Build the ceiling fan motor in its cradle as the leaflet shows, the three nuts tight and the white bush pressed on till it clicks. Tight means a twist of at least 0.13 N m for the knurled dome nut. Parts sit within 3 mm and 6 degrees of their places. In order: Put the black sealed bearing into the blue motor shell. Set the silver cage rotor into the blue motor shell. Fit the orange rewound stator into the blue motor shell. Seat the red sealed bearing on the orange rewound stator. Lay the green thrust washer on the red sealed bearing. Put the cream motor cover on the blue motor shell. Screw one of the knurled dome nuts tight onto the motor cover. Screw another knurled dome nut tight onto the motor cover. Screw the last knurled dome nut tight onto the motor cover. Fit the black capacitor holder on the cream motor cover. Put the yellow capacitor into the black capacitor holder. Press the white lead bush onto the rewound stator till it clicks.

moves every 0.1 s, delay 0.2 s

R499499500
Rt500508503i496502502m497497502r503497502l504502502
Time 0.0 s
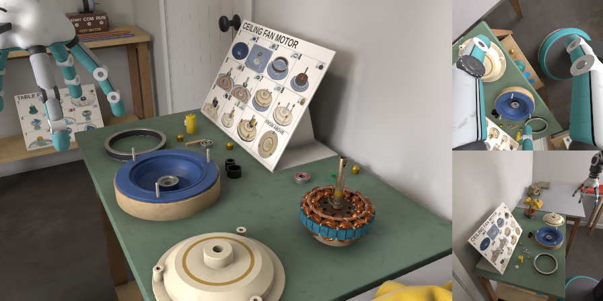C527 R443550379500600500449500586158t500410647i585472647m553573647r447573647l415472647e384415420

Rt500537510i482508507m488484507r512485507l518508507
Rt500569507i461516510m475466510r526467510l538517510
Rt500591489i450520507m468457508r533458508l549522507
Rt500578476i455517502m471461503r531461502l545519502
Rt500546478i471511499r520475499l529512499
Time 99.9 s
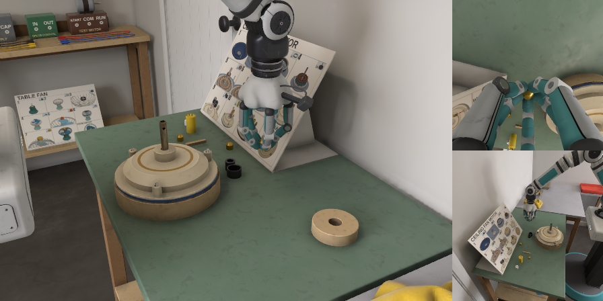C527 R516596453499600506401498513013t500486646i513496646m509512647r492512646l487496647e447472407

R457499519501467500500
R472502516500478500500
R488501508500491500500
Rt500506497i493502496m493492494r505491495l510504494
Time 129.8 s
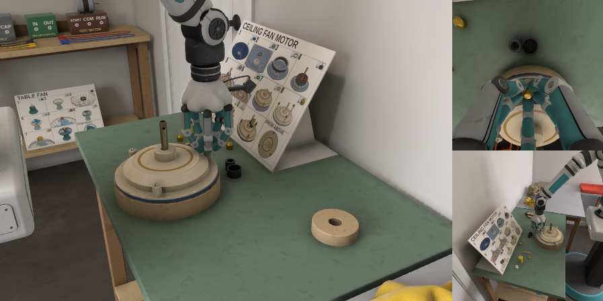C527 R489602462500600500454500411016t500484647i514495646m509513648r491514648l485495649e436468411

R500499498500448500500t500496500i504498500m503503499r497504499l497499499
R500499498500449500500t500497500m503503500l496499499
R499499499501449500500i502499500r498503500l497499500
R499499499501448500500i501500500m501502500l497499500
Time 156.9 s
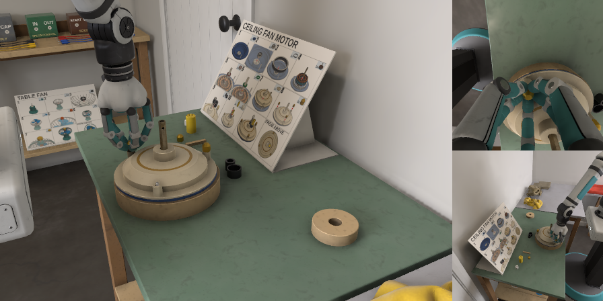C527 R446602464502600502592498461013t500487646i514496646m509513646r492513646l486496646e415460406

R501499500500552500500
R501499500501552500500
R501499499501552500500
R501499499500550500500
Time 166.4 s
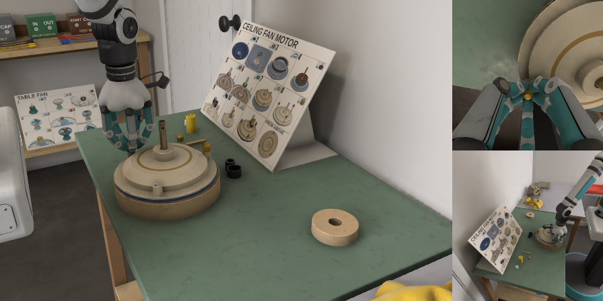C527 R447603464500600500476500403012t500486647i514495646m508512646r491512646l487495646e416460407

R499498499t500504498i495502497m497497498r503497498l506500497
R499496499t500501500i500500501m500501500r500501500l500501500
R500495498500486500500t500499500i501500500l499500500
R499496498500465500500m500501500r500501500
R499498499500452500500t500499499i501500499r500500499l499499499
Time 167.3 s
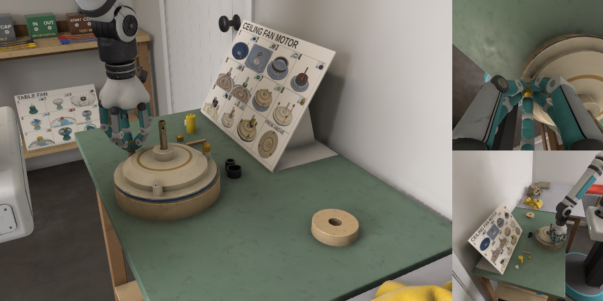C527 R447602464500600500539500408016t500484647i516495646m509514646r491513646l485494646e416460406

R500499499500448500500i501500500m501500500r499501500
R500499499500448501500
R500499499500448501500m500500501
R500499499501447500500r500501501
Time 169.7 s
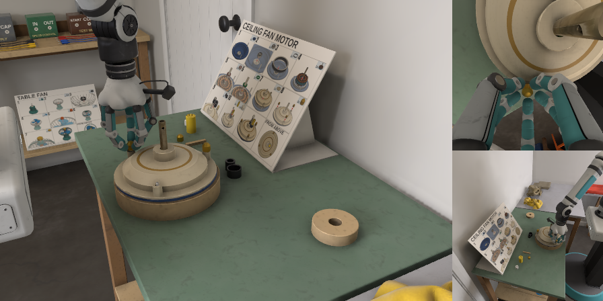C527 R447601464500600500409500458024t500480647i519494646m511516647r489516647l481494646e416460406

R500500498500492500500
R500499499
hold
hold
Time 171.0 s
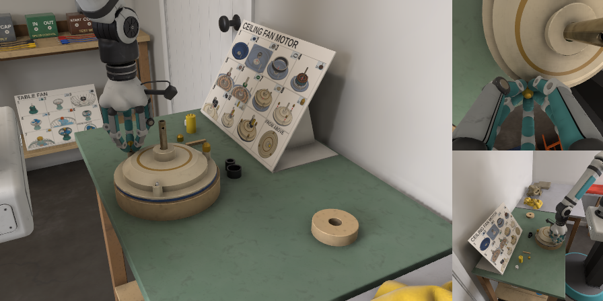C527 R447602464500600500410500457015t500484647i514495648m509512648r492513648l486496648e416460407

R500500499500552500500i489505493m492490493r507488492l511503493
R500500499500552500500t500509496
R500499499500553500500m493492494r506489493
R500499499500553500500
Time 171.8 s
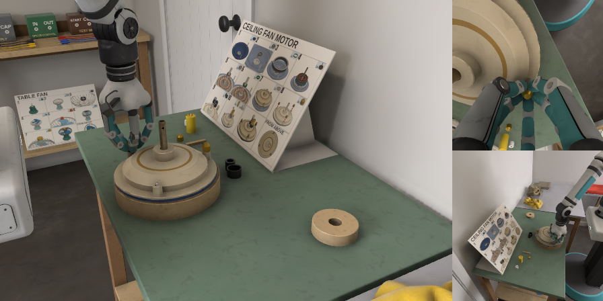C527 R447602464499600501459499591012t500486647i513495647m508511647r493512647l486496646e416460407

R499499499500553500500
R500499499500553501500
R500499499500552501500m494491494r505488493l511502494
R500499499500552500500
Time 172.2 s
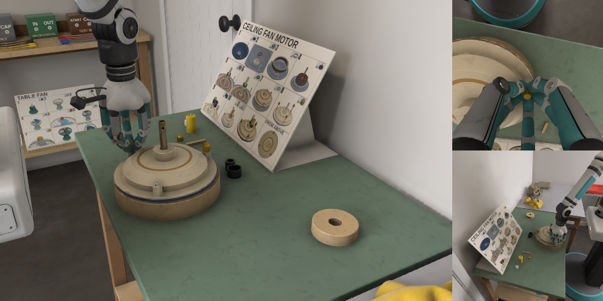C527 R447602464500600500537500593012t500486647i513495646m508511647r492512647l486496646e416460407

R499500499500553500500
R499500499500553500500
R500499499500553500500
R499499499500552500500
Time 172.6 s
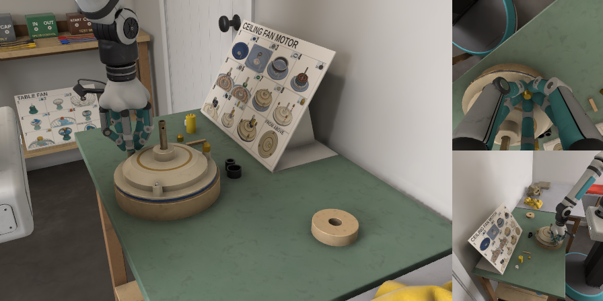C527 R447603464500600500592500538012t500486647i513495646m508511647r492512647l486496646e417460407

R499499499500552500500
R499499498500553500500
R499500499501553500500
R500499499501553500500
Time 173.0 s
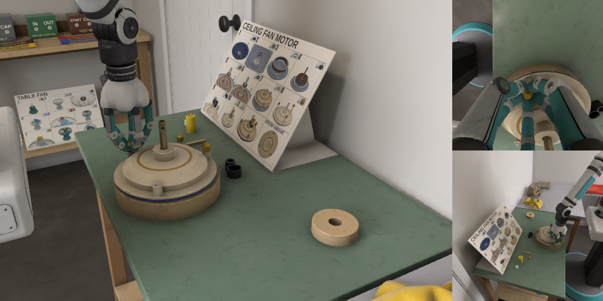C527 R447603464500600500592500461012t500486647i513495646m508512647r492512647l486496646e416461407

R500499498500553500500
R500500499500552501500
R499499499500552500500
R499499499500553500500
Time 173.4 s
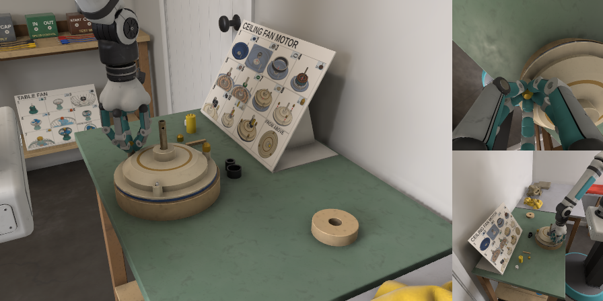C527 R447603464500600500545500411012t500486647i513495646m508511647r492512647l486496646e417460407

R499500499500539500500
R500500499500517500500r506487492
R500499499500504500500
hold
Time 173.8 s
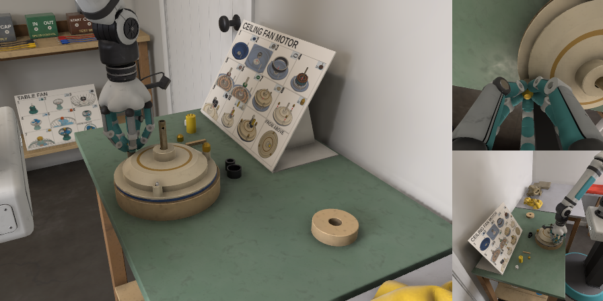C527 R447603464500600500475500403012t500486647i513495646m508511647r492512647l487496646e417460407

Ri492505495m495491495r505488493l510502495
R500498499t500504498i496502498m498496498r503494497l505501498
R500496499t500499500i500499500m500501500r501500500l501500500
R500495499500486500500i501500500r500501500l499500500
R499496499501465500500m500500499
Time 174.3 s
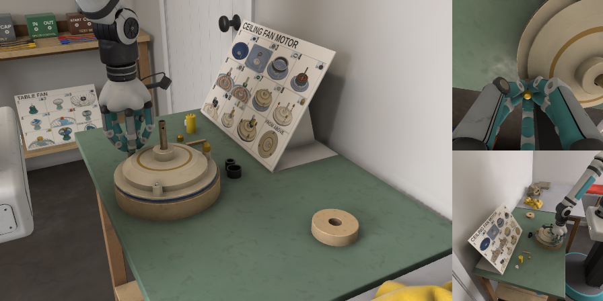C527 R447603464500600500472500404013t500486647i514495646m508512647r492512647l486496646e417460407

R499498499501451500500t500499499i501500499m501500499r499500499l499500499
R500499499500448499500i501499499m501500499r499501499l498500499
R500499499500448499500t500495500i504498500m503503500r497504500l495498500
R500499499500447500500t500496500m503503500r497504500
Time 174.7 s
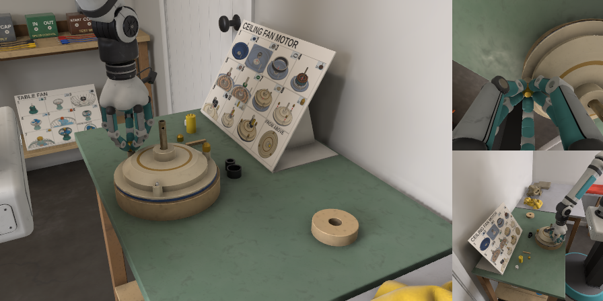C527 R447602464500600500526501403016t500484647i516495647m509514647r491513647l485495646e416460406

R500500499500447500500r498502500l498499501
R500500499500448500500i501500500
R499499498500448500500
R499499498500447500500
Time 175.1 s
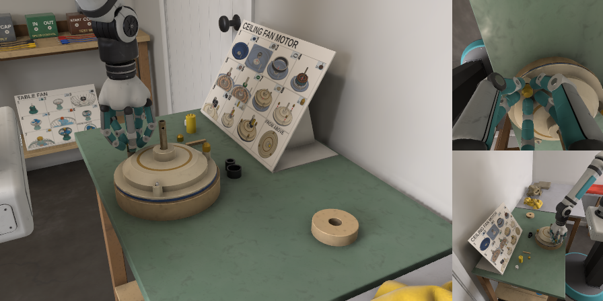C527 R447602464500600500587500451024t500480647i519493647m512516647r488517647l481494647e416460407

R500499499500447500500
R500499499500448500500
R500499499501448500500
R500499499501448500500
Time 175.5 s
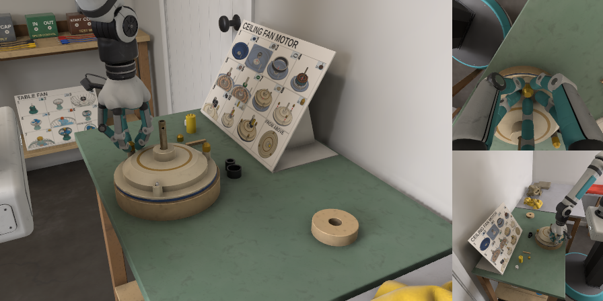C527 R447602464500600500596500528024t500480647i519494647m512516647r488516647l481494647e416460406

R500499499500447500500
R500499499500447500500
R500500499500448500500
R500500498500448499500
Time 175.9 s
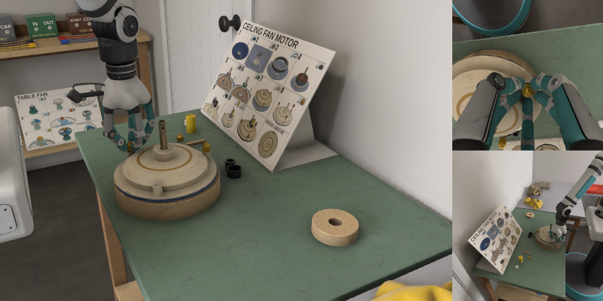C527 R447602464499600501547500588024t500480647i519494647m512516647r488516647l481494647e416460406

R499499498500447499500
R499499499500447500500
R500499499500448500500
R500499499501448500500
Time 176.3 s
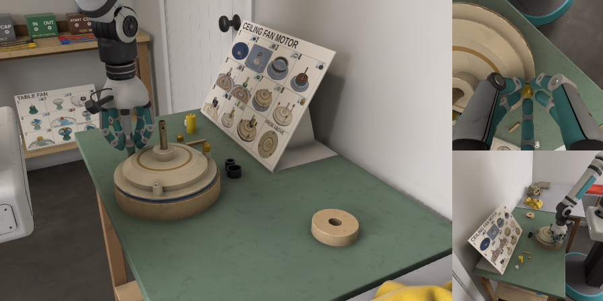C527 R447602463500600500470500595024t500480647i519494647m512516647r488516647l481494647e416460406

R500499499501448500500
R500499499500447499500
R500499499500447499500
R499499499500448500500
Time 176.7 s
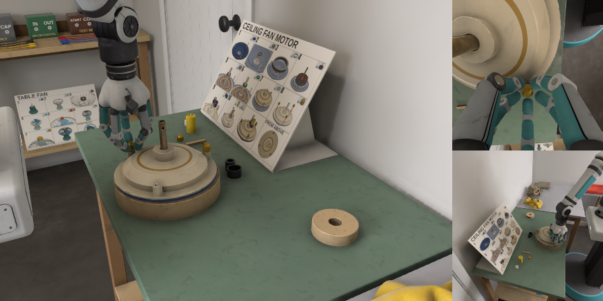C527 R447602464499600501416499554024t500480647i519494647m512516647r488516647l481494647e416460406

R499499499500448500500
R500499499501447500500
R500499499501447500500
R500500498500454500500
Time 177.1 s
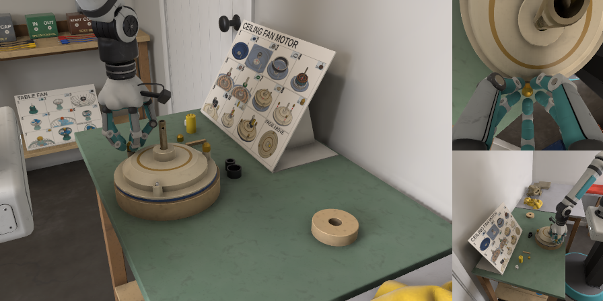C527 R447602464500600500403500478024t500480647i519494647m512516647r488516647l481494647e416460406

R500500498500474499500
R500499499
hold
hold
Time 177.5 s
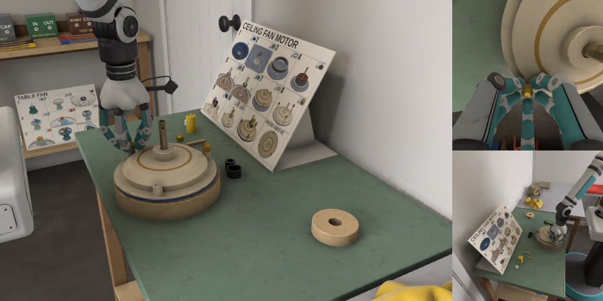C527 R447602463500600500435500424024t500480647i519494647m512516647r488516647l481494647e416460406

R499500499t500502500i498501500m499498500r502497500l503501500
R499501499t500505500i495502500m497496500r503495500l506502500
R500502499r503495500
R500501499500504501500t500505500i495502500m497496500r504495499l506502499
R500500499500522501500t500505500i495502500m497496500r504495499l502500499
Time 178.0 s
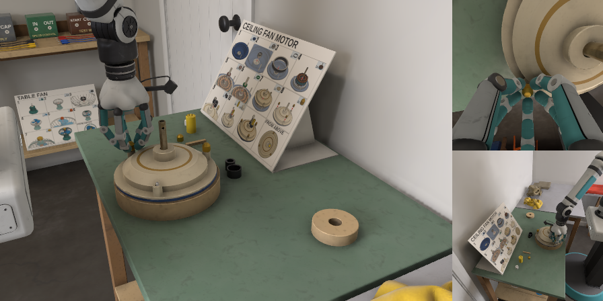C527 R447602464500600500435500424023t500481647i518494647m512516647r489515647l482494647e416460407

R500500499500541500500t500501499i498500499m499499499r501498499l503501498
R500500499499551500500t500504497i494502496m496495496r503494496l508502496
R500500499499553500500t500507495i489503493m493491493r506490493l512503493
R500500499500552500500i489504493l513504493
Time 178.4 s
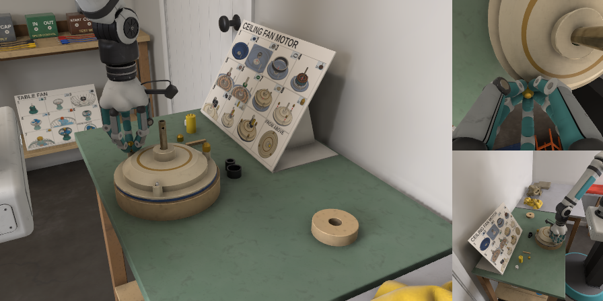C527 R447602464500600500414500449014t500485648i515495648m509513648r492512648l486496647e416460407

R500500498500552500500l511504494
R499499498500553500500
R499499498500553500500
R499499498500553500500
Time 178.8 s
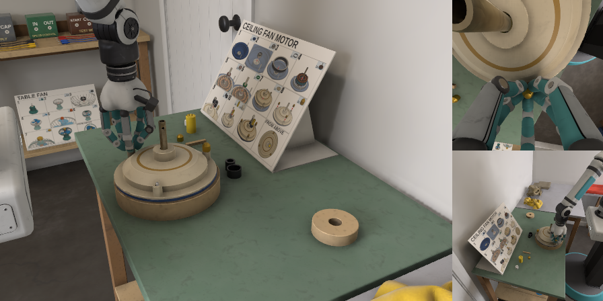C527 R447603464499600500401499516012t500485646i514495646m509512646r492511646l487496647e417461407

R499499498500553500500
R499499498499552500500
R499499499499552500500
R499500499500553500500
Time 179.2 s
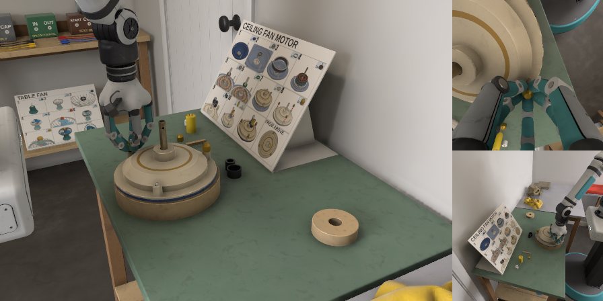C527 R447603464500600500452499588012t500485646i514495646m509512646r492511646l487496647e416460407

R499500499501553500500
R499499499500553501500
R499499499500553501500
R499500499500552500500
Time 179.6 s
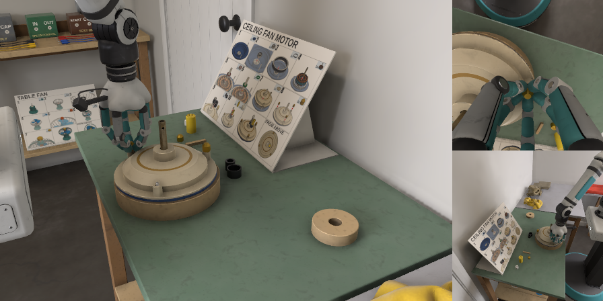C527 R447603464500600500519500598012t500485646i514496646m508512646r492511646l487496647e417461407

R499499499500552500500
R499499499500553500500
R499499499500553500500
R499499499500552500500m495491495r505490494
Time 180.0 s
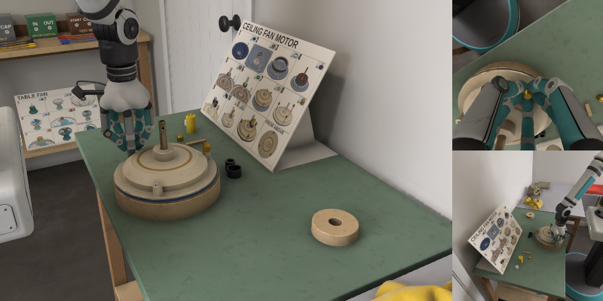C527 R447603464500600500588500547012t500486646i514496646m508512646r492511647l487496647e417461407

R499500499500553500500
R499500500500553500500
R499499500500552500500
R500499499500552500500
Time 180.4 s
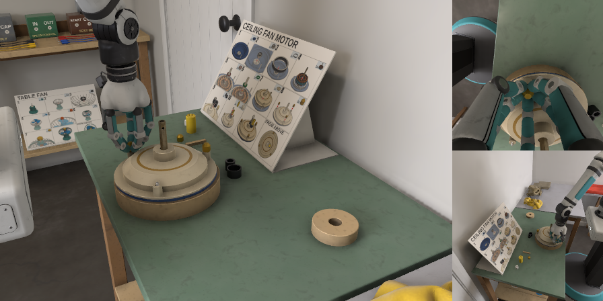C527 R447603463500600500595500469012t500486646i514496646m509512646r492511646l487496647e417461408

R500499499500553500500
R500499499500553499500
R500499499500553499500
R500499499501552500500
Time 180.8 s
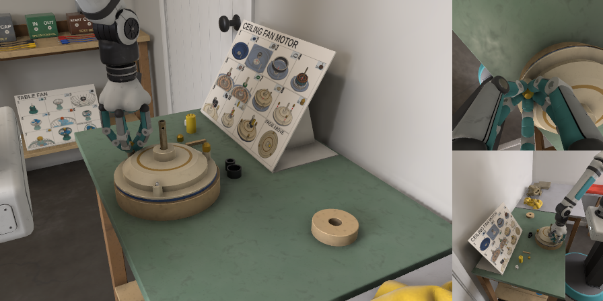C527 R447603464499600500544500410012t500486646i514495646m509512646r492511646l487496647e417461408

R500499499501539500500
R500499499500518500500
hold
hold
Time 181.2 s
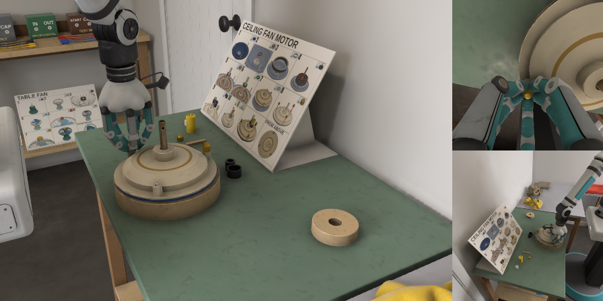C527 R447603464500600500474500403012t500486646i514495646m509512646r492511646l487496647e417461407

R500497499t500505498i493503496m496493496r503492496l507503496
R500495499500496500500t500501499i498501499m499498499r501498499l502501499
R500496499500478500500t500499500i501500500m500501500r500501500l499500500
R500496499500459500500r500501500
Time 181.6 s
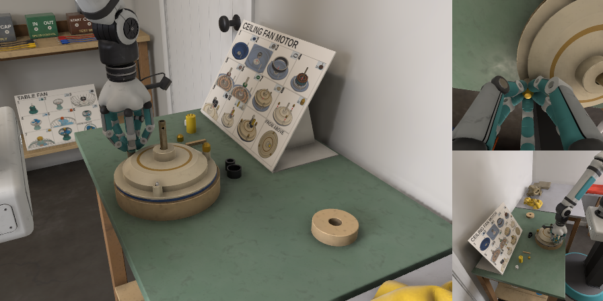C527 R447603464500600500471500404013t500485646i514495646m509512646r492511647l487496647e417461407

R500497499501450500500t500499500m501501500
R500499499501448500500i501499499r500501499l500500499
R500499499500448500500t500497500i503498500m502502500r499502499l497499500
R500499499500449500500r499503499l497499500
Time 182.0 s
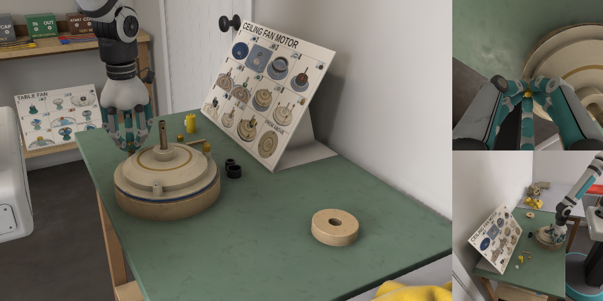C527 R447602464500600500531500405016t500484646i516495647m510513647r491513647l485495647e416460407

R500500499500449500500r499502500l497499500
R500500498501448500500i501500500m501501500r498502500l497499500
R499499499501448500500t500499500
R499499499500449500500l499500500
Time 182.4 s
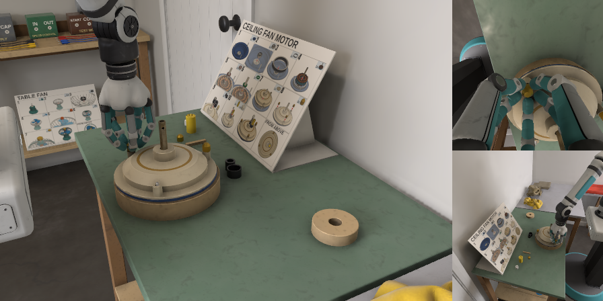C527 R447602464500600500589500455021t500481646i519494647m511515647r490515646l483494647e416460407

R500499499500449500500m500501500
R500499499500448500500
R500499498500448500500
R500499498500449500500
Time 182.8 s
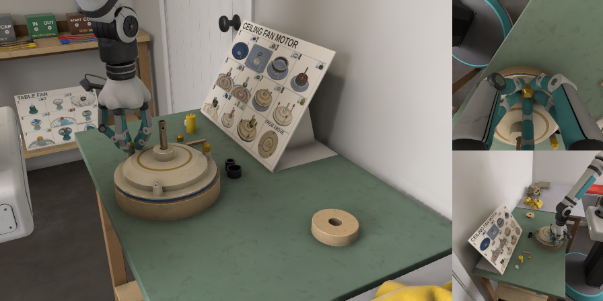C527 R447602464500600500595500531023t500480646i519494646m512516647r488516646l481494647e416460407

R500499499500449500500
R499499499500449500500
R499499499501448500500
R500499499501448500500
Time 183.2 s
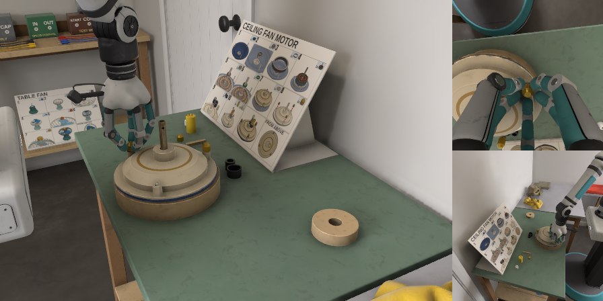C527 R447602464500600500554500584023t500480646i519494646m511516647r488516646l481494647e416460407

R500499499500449500500
R500500499500449500500
R500500499500448500500
R500499499500448500500
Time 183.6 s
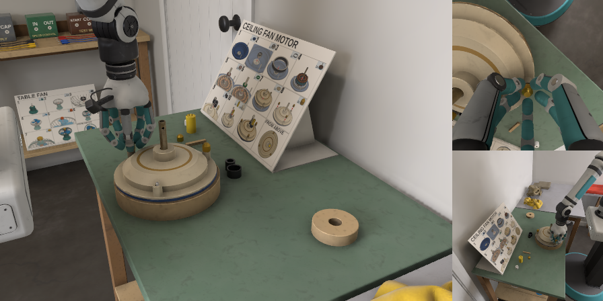C527 R447602464499600500479500598023t500480646i519494646m511516647r488516646l481494647e416460407

R500499499500449500500
R500499499501449500500
R500499499501448500500
R500499499500448499500
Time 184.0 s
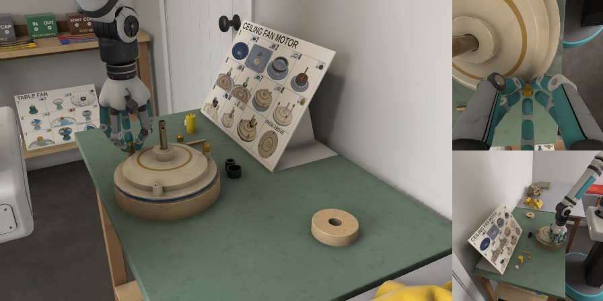C527 R447602464499600500411499547023t500480646i519494646m511516647r488516646l481494647e416460407

R499499499500449499500
R499499499500449500500
R500499499500448500500
R500499499501452500500
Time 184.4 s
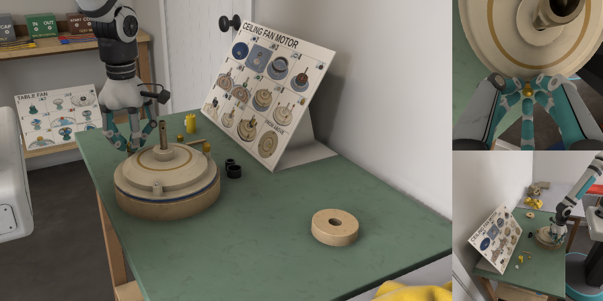C527 R447602464500600500404500471023t500480646i519494646m511516647r488516646l481494647e416460407

R500499499501470500500
R500499498
hold
hold
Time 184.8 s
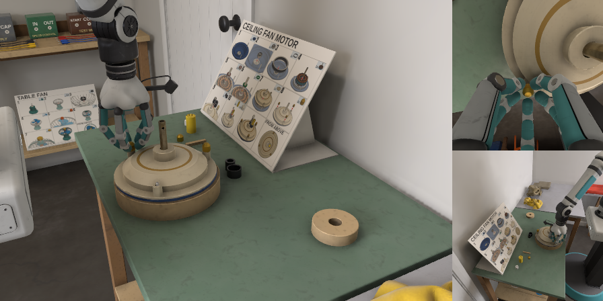C527 R447602464500600500434500425023t500480646i519494646m511516647r488516646l481494647e416460407

R499501499t500501500i499500500m499498500r501499500l502501500
R499502499t500504500i496501500m497496500r503496500l505502500
R499502499499500500500m497496500l505502500
R500502498499503500500t500504500i495501500m497495499r503496500l506502499
R500501498500522500500t500504500i497501500m497495499r503496500l506502499
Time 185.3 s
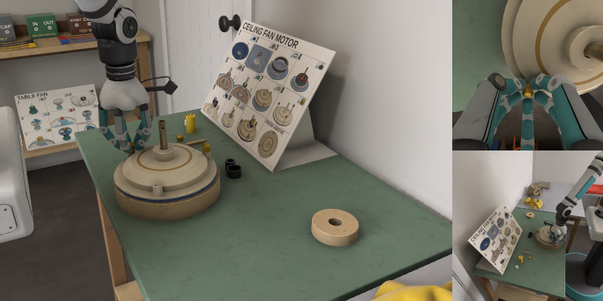C527 R447602464500600500435500424021t500482646i518494647m511515647r489515646l482495647e416460407

R500500499500542500500t500499500i500500499m500499500r503496500l501500500
R500500499500551500500t500502498i496502497m497497497r502497497l506501497
R500500499500553500500t500506497i491504495m494493495r505493495l510502494
R500500499500553500500t500508496i489504495m492492494r505492494l513502493
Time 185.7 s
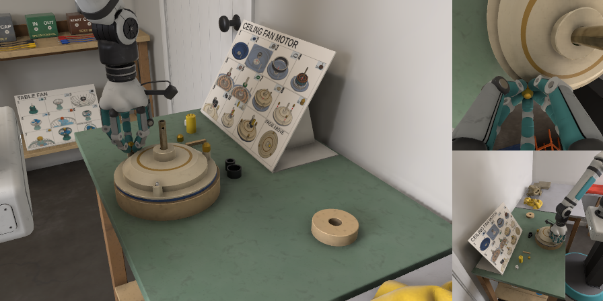C527 R447603464500600499414500449014t500484647i515495647m509512647r492512647l485496648e417461408

R500499498500552500500i490503495
R500499498500552500500
R500499498500553500500
R500499498500553500500r506492494l512501493
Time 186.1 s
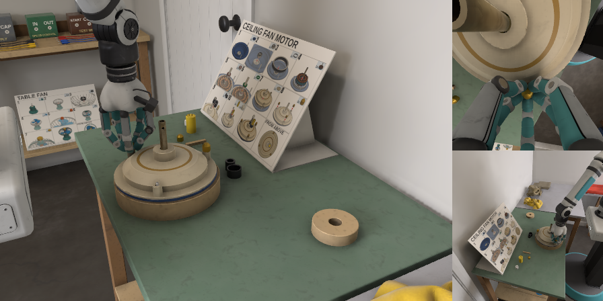C527 R447603464499600500403499526012t500485646i514496646m508511646r492511646l486497647e417461408

R500499498500552500500
R500499498499552500500
R499499498499553500500
R499499498500553500500
